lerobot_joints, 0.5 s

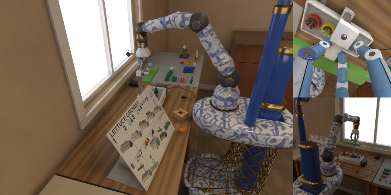R joints -1 27 -10 78 8 78 81, 554 -33 252, -4 7 -100, -1 -100 -7, 23, tips 0 -29 154, 16 11 152, -8 5 149. Torso joints 510. Base. Camera 168 1067 757, 28 -81 -52, -95 -30 -4
{"j1.pos": -0.7, "j2.pos": 27.4, "j3.pos": -9.6, "j4.pos": 78.2, "j5.pos": 8.3, "j6.pos": 78.0, "j7.pos": 80.8, "grip.pos": 16, "thumb_x.pos": 0.0, "thumb_y.pos": -28.9, "thumb_z.pos": 153.8, "index_x.pos": 16.3, "index_y.pos": 10.6, "index_z.pos": 151.7, "middle_x.pos": -8.4, "middle_y.pos": 5.3, "middle_z.pos": 148.9, "t1.pos": 509.6, "forward.pos": 0.0, "left.pos": 0.0, "turn_left.pos": 0.0}

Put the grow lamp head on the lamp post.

{"j1.pos": -0.8, "j2.pos": 27.9, "j3.pos": -9.6, "j4.pos": 79.6, "j5.pos": 8.4, "j6.pos": 76.2, "j7.pos": 80.6, "grip.pos": 6, "thumb_x.pos": 0.0, "thumb_y.pos": -12.1, "thumb_z.pos": 149.2, "index_x.pos": 11.1, "index_y.pos": 1.8, "index_z.pos": 148.8, "middle_x.pos": -1.9, "middle_y.pos": -8.4, "middle_z.pos": 142.3, "t1.pos": 509.6, "forward.pos": 0.0, "left.pos": 0.0, "turn_left.pos": 0.0}
